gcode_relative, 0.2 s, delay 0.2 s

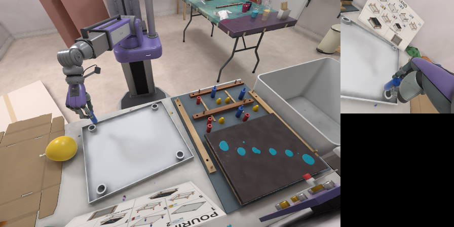R 713 -191 120, 0 1 -100, 100 -10 0, 16, tips 16 32 121, 24 63 123, 6 62 122, -8 29 64, -17 31 56. Base. Camera 1220 81 639, -64 10 -76, 19 98 -3

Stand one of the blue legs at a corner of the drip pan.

G91 G1 X-0.1 Y-4.4 Z-8.3 A0.0 B0.0 C-0.3 S1.2
